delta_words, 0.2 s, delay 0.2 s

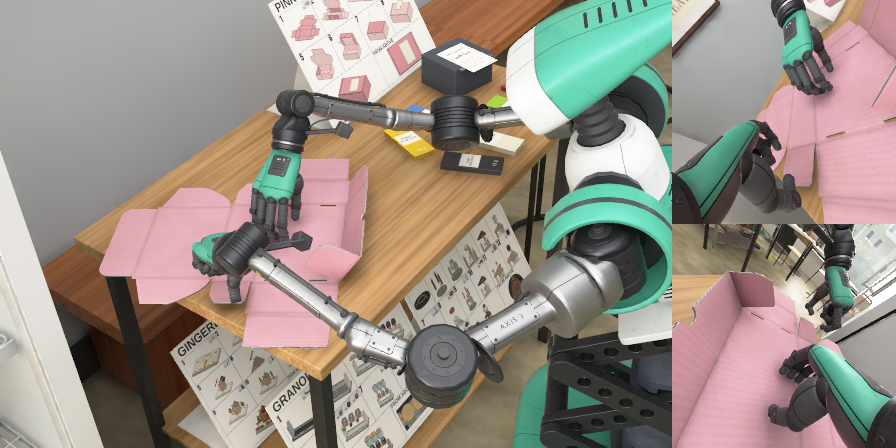R -150 1023 1306, -1 100 0, -37 0 -93, 47, tips 14 16 124, 22 77 125, 4 79 125, -12 79 122, -28 81 109. L -246 1002 1128, -20 97 11, 34 17 -92, 24, tips 18 -20 106, 16 -75 108, 7 -44 74, -10 -40 66, -21 -39 60. Base. Camera 1040, -4 62 79, 100 6 0

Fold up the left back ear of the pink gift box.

R left 3 down 23 away 3 tipaway 0 close 4t491504500i500499501m500500500r500500500l500500500 L left 5 down 36 near 10 ccw 1 tipright 1 open 1t499501501i500500500m500500500r500500500l500500500
